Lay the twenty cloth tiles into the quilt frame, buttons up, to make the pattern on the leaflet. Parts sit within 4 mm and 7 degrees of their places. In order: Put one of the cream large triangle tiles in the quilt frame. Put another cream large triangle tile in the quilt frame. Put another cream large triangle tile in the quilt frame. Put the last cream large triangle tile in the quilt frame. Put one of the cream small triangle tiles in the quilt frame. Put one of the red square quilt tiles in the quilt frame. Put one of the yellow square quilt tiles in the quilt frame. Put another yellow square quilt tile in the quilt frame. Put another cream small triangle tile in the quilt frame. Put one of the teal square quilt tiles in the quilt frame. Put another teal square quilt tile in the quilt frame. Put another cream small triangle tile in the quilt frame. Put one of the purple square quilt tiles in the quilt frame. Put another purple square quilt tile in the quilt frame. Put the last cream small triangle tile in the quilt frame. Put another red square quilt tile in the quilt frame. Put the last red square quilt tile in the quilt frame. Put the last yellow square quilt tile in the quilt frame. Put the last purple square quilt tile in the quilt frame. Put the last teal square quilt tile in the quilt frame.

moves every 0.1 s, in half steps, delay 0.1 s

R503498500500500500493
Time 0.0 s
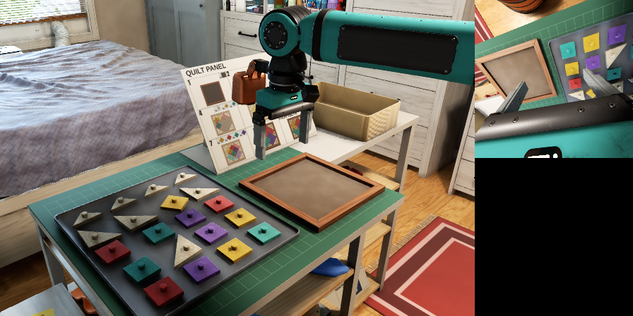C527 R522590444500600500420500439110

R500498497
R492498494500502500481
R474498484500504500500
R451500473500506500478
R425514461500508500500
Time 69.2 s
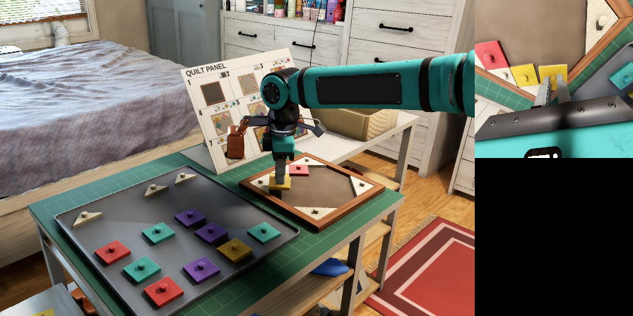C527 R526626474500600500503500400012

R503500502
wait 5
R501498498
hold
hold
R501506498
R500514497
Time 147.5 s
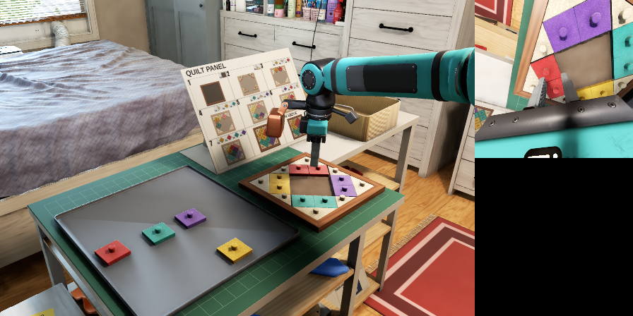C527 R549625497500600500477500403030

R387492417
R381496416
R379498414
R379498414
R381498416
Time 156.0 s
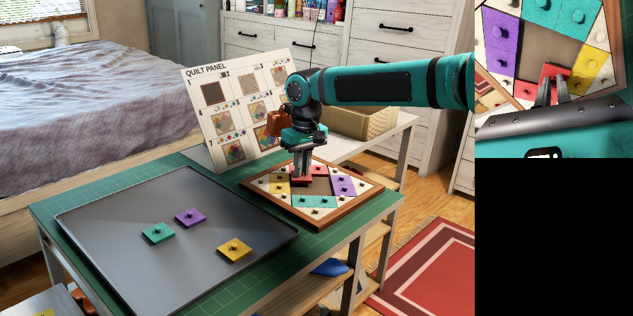C527 R540630487500600500410500456012

R500512500
R498504503
R495500507
R495498507
R498498503
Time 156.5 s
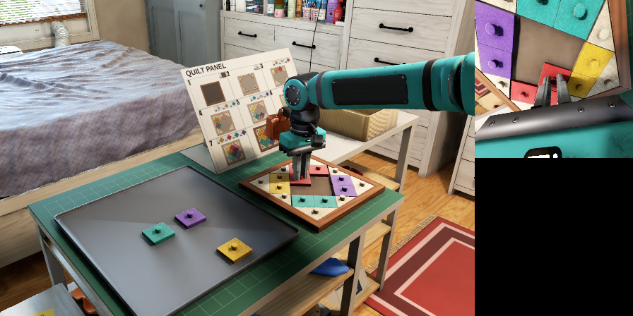C527 R540632488500600500410500456012

hold
R500498500
hold
hold
R500498500502500501517
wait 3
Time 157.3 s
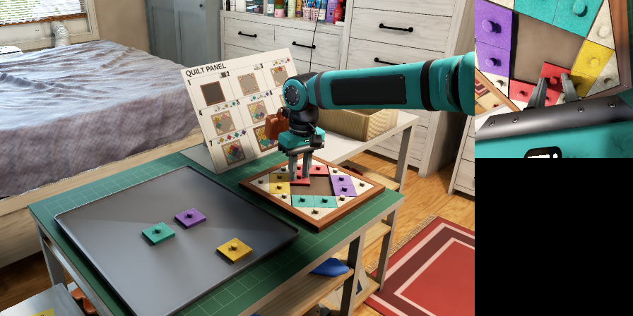C527 R539633489500600500410500456030

R502494497
R501486498
R497474493
R493464485
R479460463
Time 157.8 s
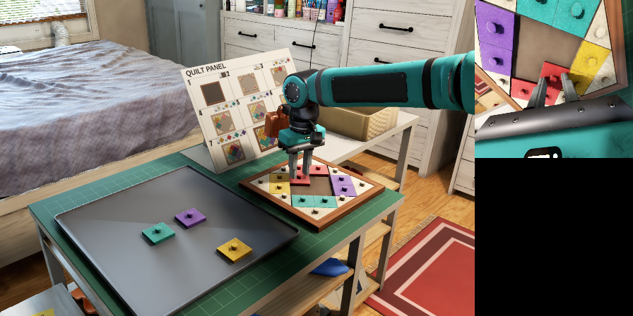C527 R539630488500600500410500456030

R463462435
R443472404
R431484383
R423492370
R420498367
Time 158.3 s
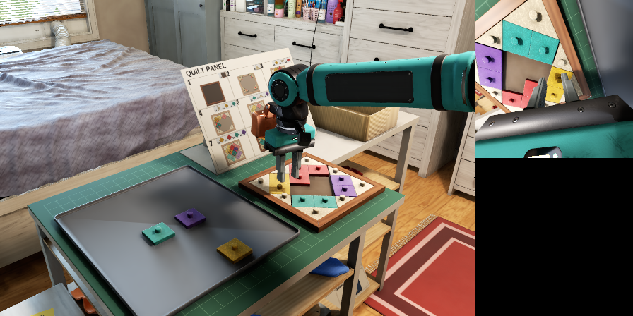C527 R528624469500600501410501456030

R419498365
R421498366
R420500367
R420506367
R426512376
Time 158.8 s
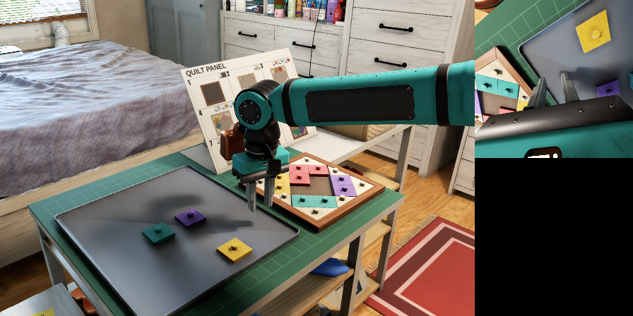C527 R509624438500600501410501456030

R437516392
R453514420
R473512452
R489508477
hold
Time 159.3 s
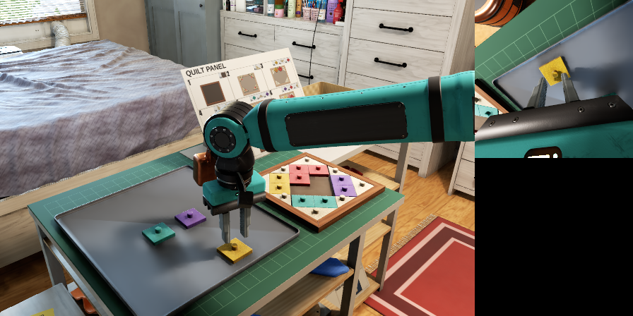C527 R497627419500600501410501456030

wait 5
R502496501
hold
hold
hold
R503508500
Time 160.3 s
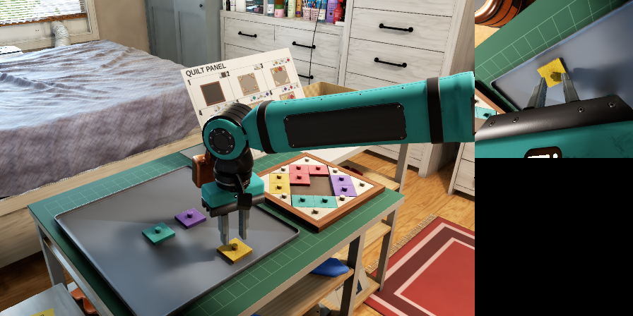C527 R497628418500600501410500456030

R503518500
R503524500
R503522500
R503516500
R503508500500500500480
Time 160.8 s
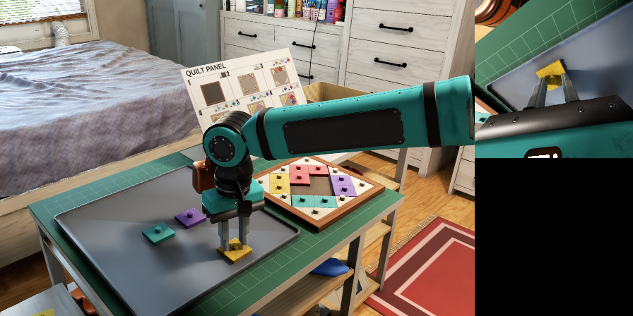C527 R497632418500600501410500456030

hold
hold
hold
hold
R503488500
R504478501
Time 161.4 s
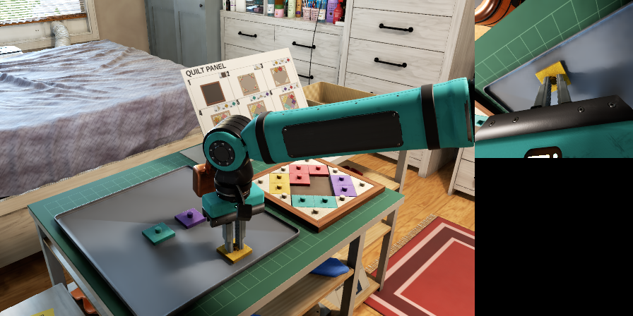C527 R497633418500600501410500456012

R509466509499498502500
R516458519499492502500
R533456540500484500500
R549460562500476500500
R568474585500468500500
